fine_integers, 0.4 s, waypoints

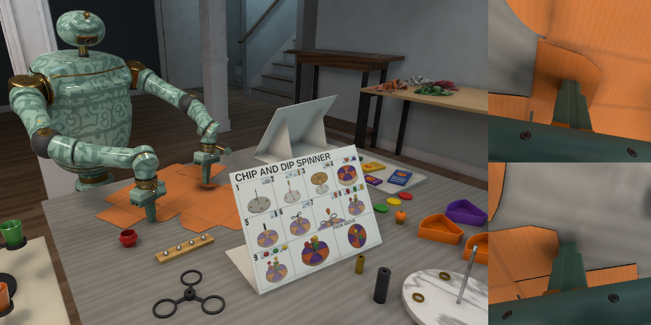R 608 -206 12, 0 0 -100, 0 -100 0, 0. L 607 85 28, 1 -17 -99, 1 -99 17, 0. Base. Camera 1381 -859 617, -49 78 -39, 85 53 -1
60837,-20603,1204,31410,2,70,0,60691,8474,2816,29734,138,77,0,0,0,0

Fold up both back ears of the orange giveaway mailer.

60864,-20368,1029,31475,-10,99,0,60770,8283,1501,29617,124,186,0,1,9,5
